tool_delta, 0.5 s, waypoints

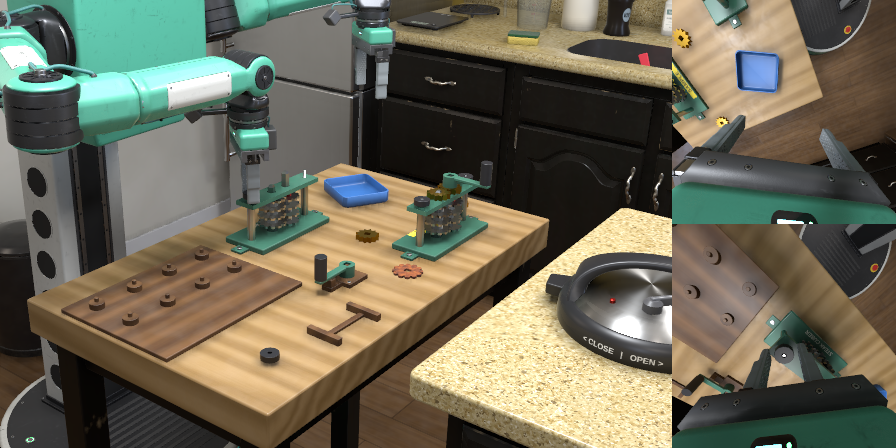R -138 596 1514, 1 100 1, -27 0 96, 39. L 77 496 1853, 0 100 -2, -31 2 95, 110. Base. Camera 699, 1 40 92, 100 -1 0

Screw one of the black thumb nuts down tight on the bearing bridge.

R500501500500500509481 L500500500 B500500500
